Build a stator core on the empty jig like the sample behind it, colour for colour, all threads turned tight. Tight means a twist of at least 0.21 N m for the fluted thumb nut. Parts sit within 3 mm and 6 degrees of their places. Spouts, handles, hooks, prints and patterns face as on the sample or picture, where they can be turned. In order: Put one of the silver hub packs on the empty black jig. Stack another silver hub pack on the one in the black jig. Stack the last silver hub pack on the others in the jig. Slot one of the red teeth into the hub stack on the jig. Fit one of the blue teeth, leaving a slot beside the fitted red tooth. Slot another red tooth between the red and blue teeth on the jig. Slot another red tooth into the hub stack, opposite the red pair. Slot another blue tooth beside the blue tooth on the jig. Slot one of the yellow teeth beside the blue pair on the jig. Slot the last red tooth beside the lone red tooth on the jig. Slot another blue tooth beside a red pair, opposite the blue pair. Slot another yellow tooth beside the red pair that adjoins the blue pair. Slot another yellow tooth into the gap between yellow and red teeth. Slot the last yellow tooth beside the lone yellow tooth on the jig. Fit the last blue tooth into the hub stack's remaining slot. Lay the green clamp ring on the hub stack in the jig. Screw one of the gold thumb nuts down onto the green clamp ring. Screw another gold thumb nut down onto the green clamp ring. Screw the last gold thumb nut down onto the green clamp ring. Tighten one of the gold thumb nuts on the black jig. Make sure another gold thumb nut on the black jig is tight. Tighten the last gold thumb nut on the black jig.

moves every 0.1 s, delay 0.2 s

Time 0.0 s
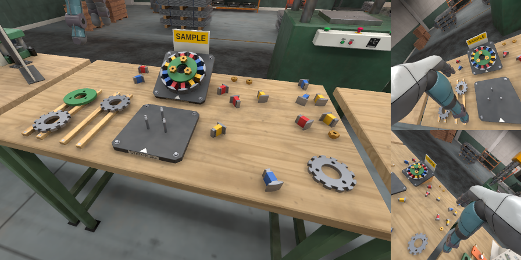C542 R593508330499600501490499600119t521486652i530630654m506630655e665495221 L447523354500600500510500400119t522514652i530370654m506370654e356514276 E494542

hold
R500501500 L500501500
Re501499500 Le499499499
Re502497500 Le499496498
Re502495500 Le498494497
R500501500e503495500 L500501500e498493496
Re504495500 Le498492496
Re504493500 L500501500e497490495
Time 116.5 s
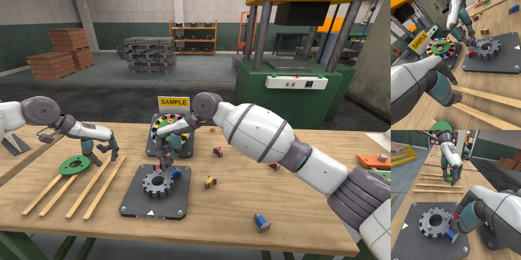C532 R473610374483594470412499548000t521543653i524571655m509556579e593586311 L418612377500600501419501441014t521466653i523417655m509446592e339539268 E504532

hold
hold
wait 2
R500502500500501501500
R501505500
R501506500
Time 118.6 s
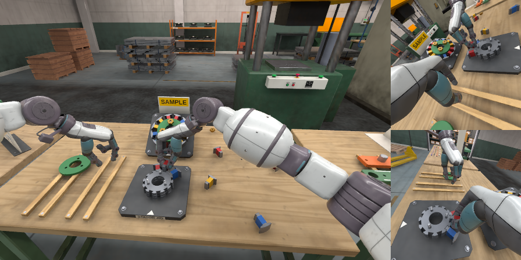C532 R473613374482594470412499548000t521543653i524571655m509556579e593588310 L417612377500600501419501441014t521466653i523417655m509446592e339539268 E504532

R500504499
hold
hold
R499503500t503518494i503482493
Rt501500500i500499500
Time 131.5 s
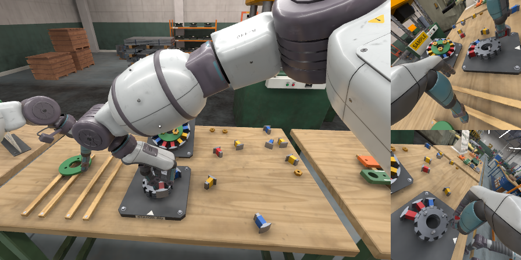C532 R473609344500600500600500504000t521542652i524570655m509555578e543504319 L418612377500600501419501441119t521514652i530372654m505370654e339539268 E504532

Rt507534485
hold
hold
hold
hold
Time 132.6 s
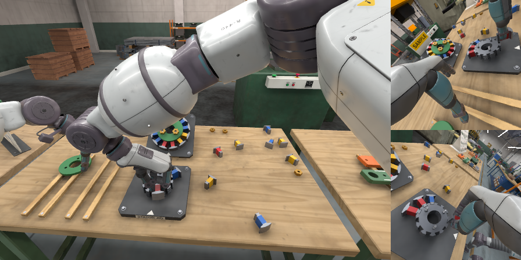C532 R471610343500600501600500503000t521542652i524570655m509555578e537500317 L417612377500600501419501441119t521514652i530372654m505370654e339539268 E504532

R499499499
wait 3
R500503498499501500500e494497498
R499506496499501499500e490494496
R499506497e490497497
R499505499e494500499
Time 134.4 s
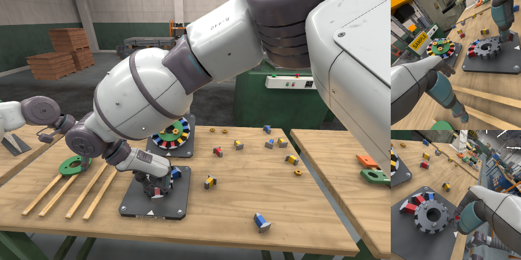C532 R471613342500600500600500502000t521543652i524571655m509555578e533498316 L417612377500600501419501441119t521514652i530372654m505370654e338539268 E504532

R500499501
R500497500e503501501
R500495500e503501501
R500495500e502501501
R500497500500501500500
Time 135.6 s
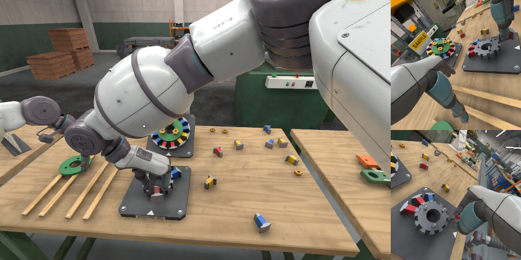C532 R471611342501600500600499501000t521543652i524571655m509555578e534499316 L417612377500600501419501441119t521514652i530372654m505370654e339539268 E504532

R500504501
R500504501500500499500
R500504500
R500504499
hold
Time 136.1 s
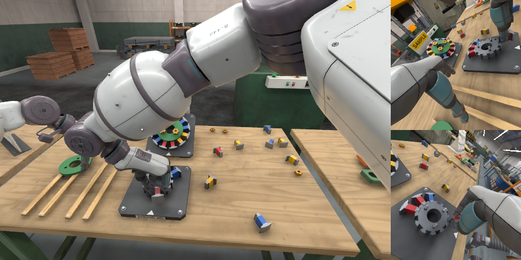C532 R471613342504600499600497501000t521543652i524571655m509555578e533501316 L417612377500600501419501441119t521514652i530372654m505370654e339539268 E504532

R500501500
hold
hold
hold
hold
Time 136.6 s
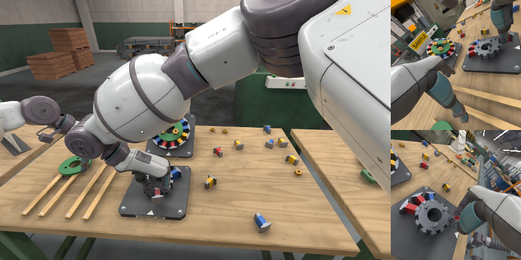C532 R471614343504600499600496501000t521543652i524571655m509555578e532502317 L417612377500600501419501441119t521514652i530372654m505370654e339539268 E504532

hold
R500503500499500500500
R500506500497500500500e502512505
R500508501497500500500e504519508
R500508501497500500500e506519508
R500506500
hold
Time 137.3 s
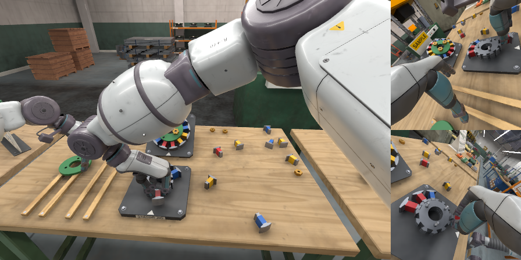C532 R471616343504600496600496502000t522543652i524571655m509555578e533506318 L417612377500600501419501441119t521514652i530372654m505370654e339539268 E504532

R500501500
hold
R500501500t505526491i505472488
Rt502509498i502490497
Rt500499500i500501500
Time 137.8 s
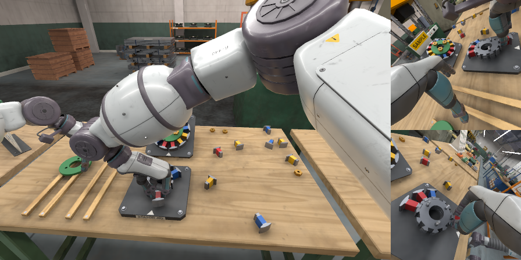C532 R471617343504600495600496502000t522543652i524571655m509555578e534509320 L417612377500600501419501441119t521514652i530372654m505370654e339539268 E504532

hold
Rt500500499
Rt501500500i500500499
Rt501498500i500502500
Rt501494500i499508499m500499503
Rt501491500i498510499m500500505
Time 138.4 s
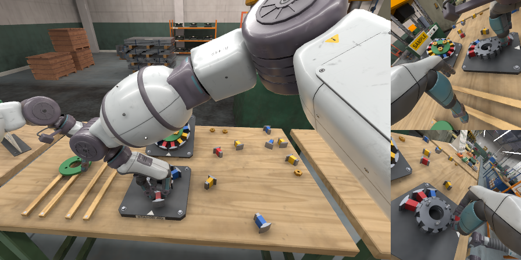C532 R471618343504600495600496502004t521540652i524573655m509555578e534509320 L418612377500600501419501441119t521514652i530372654m505370654e339539268 E504532

Rt501491501i499507500m500497507
R500499500t500497500i499502500m500499508
R500496500t500502500m500500506e503502501
R500490500i500499500m500501505e508503502
R499483500e512505503
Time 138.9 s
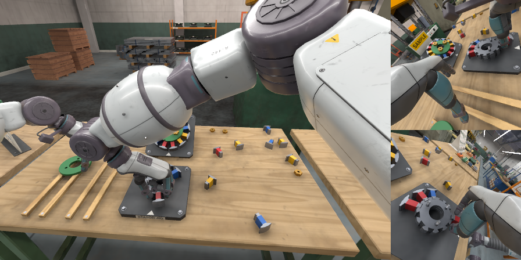C532 R471617343504600495600496502016t522531653i523583655m509553586e534509320 L418612377500600501419501441119t521514652i530372654m505370654e339539268 E504532

R497478501501500501500m500500503e512502502
R489485502503500505500e500485495
R481494504505500509500e488470488
R483502504504500507500e487479491
R492508504
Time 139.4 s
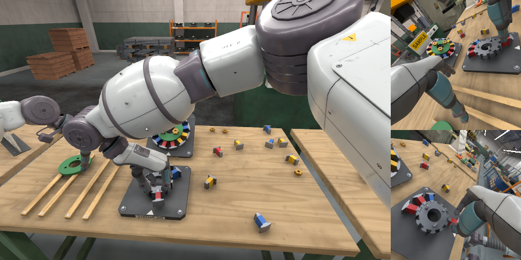C532 R469610343501600497600499502014t522534653i523582655m509554592e537508320 L417612377500600501419501441119t521514652i530372654m505370654e338539268 E504532

R499511506500500501500
R501513506
R500512503
R499512501
R499508500
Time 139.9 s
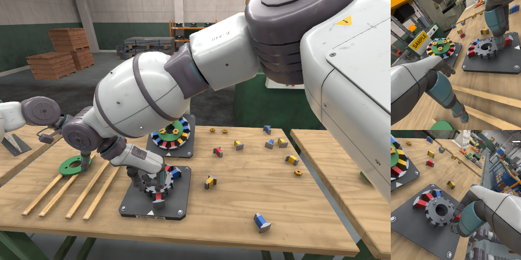C532 R464613346495600500600505502013t522534653i523581655m509554592e534505318 L417612377500600501419501441119t521514652i530372654m505370654e338539268 E504532

hold
hold
Ri499502501
hold
R498506500
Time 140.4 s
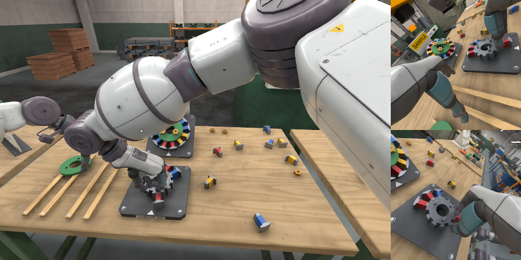C532 R464615347496600501600504502013t522534653i523580654m509554592e533506319 L417612378500600501419501441119t521514652i530372654m505370654e338539269 E504532

R498500500i499503501
R501492500e511501502
R511481497i500502501e523494501
R525474494500499501500i500500499e535489500
R542482490500497500500i500499499e542482497
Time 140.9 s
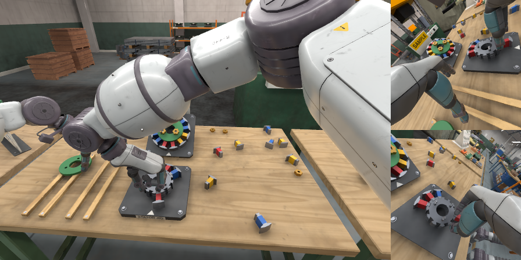C532 R465612346495600500600505502014t522534653i523583655m509554592e534506319 L418612377500600501419501441119t521514652i530372654m505370654e339539268 E504532

R555497486499496499500e547482495
R560505485499496499500e548485494
R560508486499496498500
R559507486500496498500
R560508485500496498500
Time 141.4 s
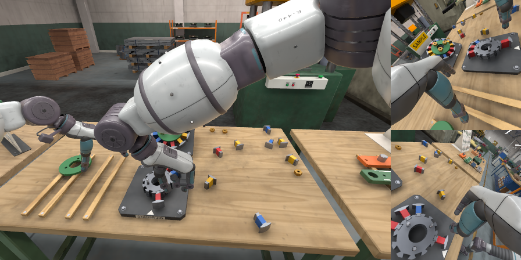C532 R488608340495600500600505507014t522534653i523582655m509554592e555498317 L417612377500600501419501441119t521514652i530372654m505370654e339539268 E504532

R560507485500496499500
R560507485499496499500
R560507486499497498500e549495483
R559508486500497498500e550497481
R557508486500496498500e557514482
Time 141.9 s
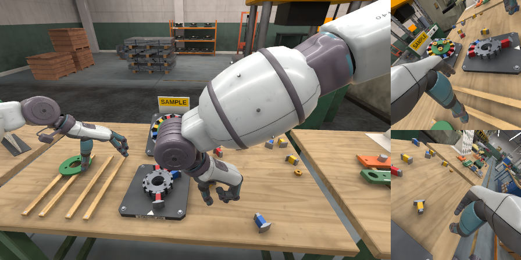C532 R519612333497600500599503515014t522534653i523582655m509554592e582496312 L417612377500600501419501441119t521514652i530372654m505370654e338539268 E504532

R552507487500496498500e557520482
R539508490e545522486
R524507494500499499500e531521491
R510505497e516516497
hold
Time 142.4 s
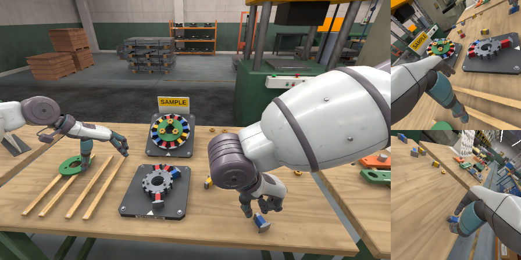C532 R544616327499600500598501520014t522534653i523582655m509554592e609502302 L417612377500600501419501441119t521514652i530372654m505370654e338539268 E504532

hold
hold
hold
hold
hold
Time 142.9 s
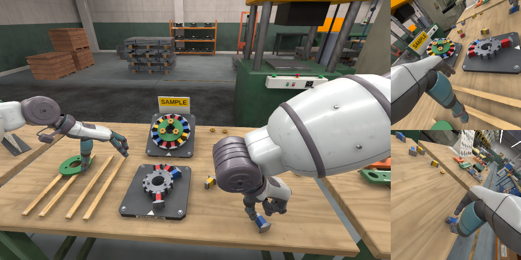C532 R546616326500600500598500520014t522534653i523582655m509554592e614506301 L418612377500600501419501441119t521514652i530372654m505370654e339539268 E504532

hold
R502503502
R504506502
R504511502
R502514501
R501514501
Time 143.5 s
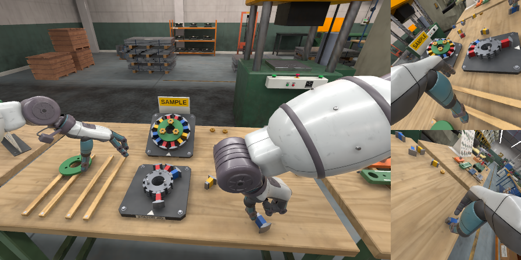C532 R546618327500600500598500520014t522534653i523582655m509554592e614506301 L418612377500600501419501441119t521514652i530372654m505370654e339539268 E504532

R500511501501500500500
R500507500
hold
hold
hold
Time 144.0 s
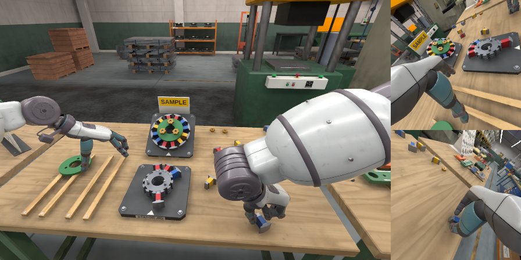C532 R547623327500600500598500520014t522534653i523582655m509554592e614510303 L418612377500600501419501441119t521514652i530372654m505370654e339539268 E504532

hold
hold
R500500501
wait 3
Rt499502500i500498500
Rt499504500i500496500
hold
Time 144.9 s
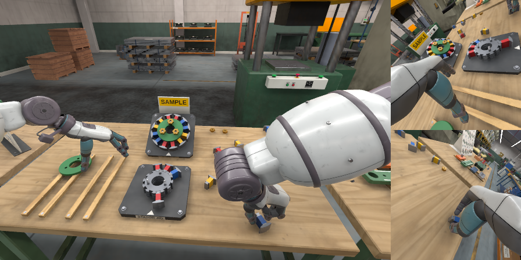C532 R547624327500600501598500520014t522534653i523582655m509554592e614511303 L417612377500600501419501441119t521514652i530372654m505370654e339539268 E504532

Rt500503500i500496500
Rt500503500i500496500
Rt500503500i500496500
Rt500503500i501496500
Rt500498500i501496500
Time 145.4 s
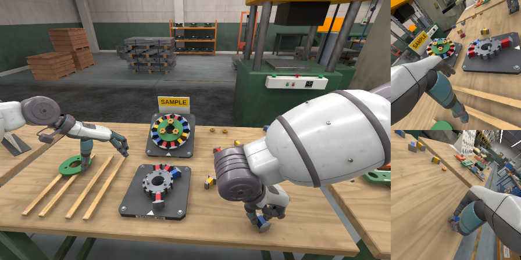C532 R547624327500600501598500520006t521539653i524576655m509554592e614511303 L417612377500600501419501441119t521514652i530372654m505370654e339539268 E504532

Ri501496500
Rt500505499i500495498
Rt502520494i503483493m500500497
Rt504533488i505472487m500499496
Rt504535486i506468484m500500496
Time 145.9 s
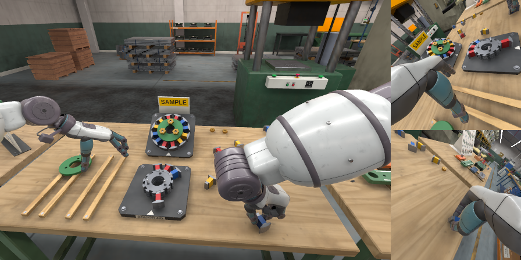C532 R547624327500600501598500520002t521539653i524571654m509554592e613511303 L417612377500600501419501441119t521514652i530372654m505370654e339539268 E504532

Rt504533486m500500496
Rm500500496
Rm500500496
Ri506467484m500500496
hold
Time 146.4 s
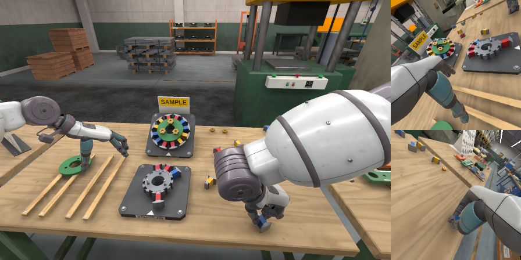C532 R547624327500600501598500520000t521543652i525571654m509554585e613511303 L417612377500600501419501441119t521514652i530372654m505370654e339539268 E504532

R500495500m500500496
R500488500
R494478503500496500500e498485495
R483469509500490500500m500502498e492478496
R468470517500481500500e482478502
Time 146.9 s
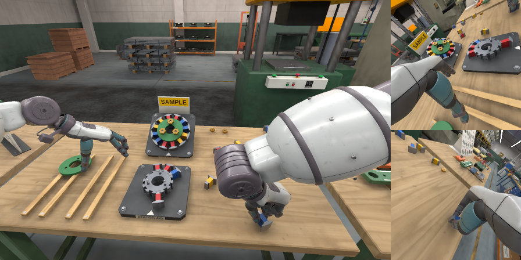C532 R547621327500600501598500520000t520543652i524571654m509554580e614509302 L417612377500600501419501441119t521514652i530372654m505370654e339539268 E504532

R454481524500472500500e474485509
R446491529500467500500e470490513
R444496530500465500500e471495513
R444495530500465501500e474497511
R445495529500465501500e479497509
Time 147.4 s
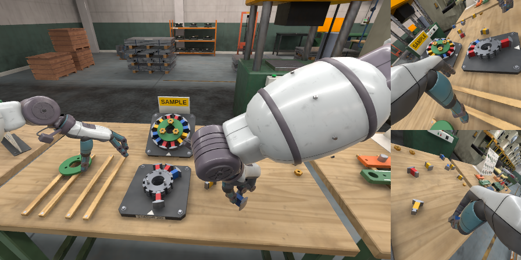C532 R527610338500600500581500559000t520543652i524571654m509556578e604501305 L418612377500600501419501441119t521514652i530372654m505370654e339539268 E504532

R445495529501465501500e481498508
R444496529501464501500e483502508
R445498529501465502500e485506508
R448500529501467502500e486507508
R458503524501473502500
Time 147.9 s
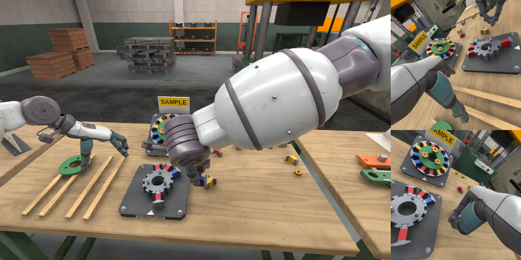C532 R499608353501600500532500595000t520543652i524571654m509556578e591500310 L417612377500600501419501441119t521514652i530372654m505370654e339539268 E504532

R471505516501481502500
R485506508500490502500
R495503503500496501500
R499501500
hold
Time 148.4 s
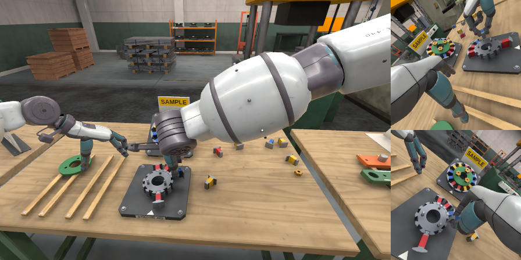C532 R483610362500600500497500600000t520543652i524571654m509556578e585504314 L418612377500600501419501441119t521514652i530372654m505370654e339539268 E504532

hold
hold
Rt506532487
hold
hold
R500500500501501500500
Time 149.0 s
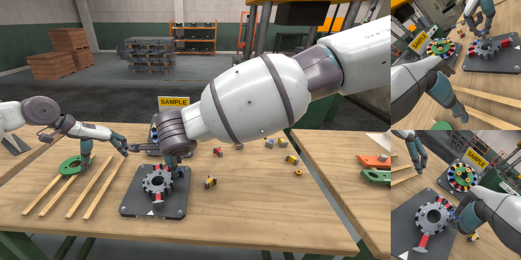C532 R483610362500600500497500600000t520543652i524571654m509556578e586504314 L417612377500600501419501441119t521514652i530372654m505370654e339539268 E504532

R500501499503502500500
R500502499503503500500
R499502499503503500500
R499503500
R500504499e495500501
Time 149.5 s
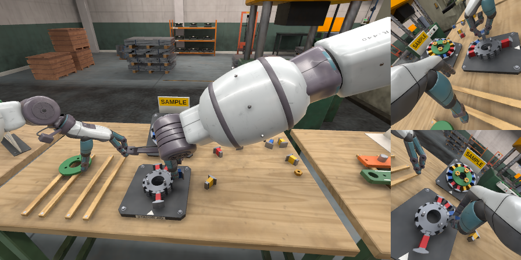C532 R483611361500600503500497600000t521543652i524571654m509556578e585505314 L417612377500600501419501441119t521514652i530372654m505370654e339539268 E504532

R501505500
R500504500
hold
hold
hold
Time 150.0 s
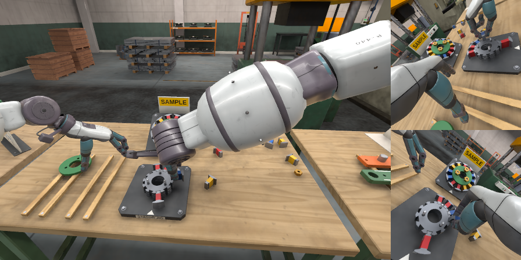C532 R483613361500600504501496600000t521543652i524571654m509556578e584505315 L417612377500600501419501441119t521514652i530372654m505370654e339539268 E504532

hold
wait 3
R500502500500501499500
R500505500
R499507500500500499500
R500507500
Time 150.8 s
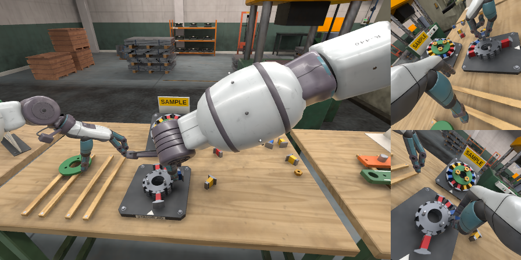C532 R483613361500600504501496600000t521543652i524571654m509556578e583506315 L417612377500600501419501441119t521514652i530372654m505370654e339539268 E504532

hold
hold
R500502500
R500502500500500499500
hold
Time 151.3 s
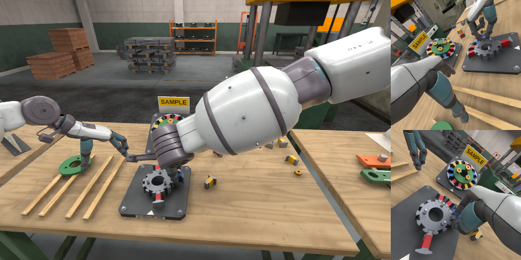C532 R482615361501600504501496600000t521543652i524571654m509556578e582507316 L417612377500600501419501441119t521514652i530372654m505370654e339539268 E504532

Rt505525491i505475489
Rt502509498i502491497
R500502500t500499500i500501500
hold
Rt500499500
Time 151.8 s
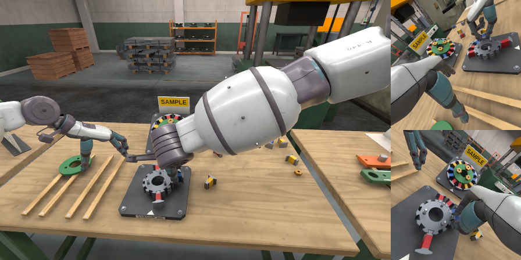C532 R483615361501600504501496600001t520542653i524572654m509556578e582507316 L417612377500600501419501441119t521514652i530372654m505370654e339539268 E504532

Ri500500499
Rt501497500i500502500
Rt501493500i499507500m500498503
Rt501492500i498509500m500499505
Rt500496500i498510500m500499510
